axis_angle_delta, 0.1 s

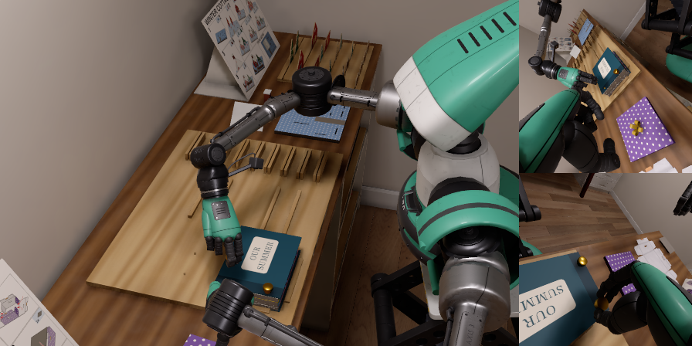R 480 -2 915, -1 -1 -100, -35 94 -1, 14, tips 15 32 125, 24 62 126, 7 61 125, -10 42 56, -22 42 51. L 454 299 1019, 29 -7 -96, 22 98 0, 18, tips 17 -23 107, 17 -70 108, 6 -44 74, -10 -40 66, -21 -39 59. Base. Camera 349 1049 1923, 5 -80 -60, -100 -7 0

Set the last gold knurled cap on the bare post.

right position: 0.5 2.6 -1.8; rotation: 0.00 -0.08 1.00 6.0; gripper: 0.0; thumb: 0.1 1.3 -0.4; index: -0.1 -0.7 -0.2; middle: 0.0 -0.7 -0.3; ring: 0.0 0.0 0.0; little: 0.1 -0.1 0.0
left position: 0.0 0.0 0.0; gripper: 1.8; thumb: 0.0 0.0 0.0; index: 0.1 0.0 0.0; middle: 0.0 0.0 0.0; ring: 0.0 0.0 -0.1; little: 0.0 0.0 -0.1
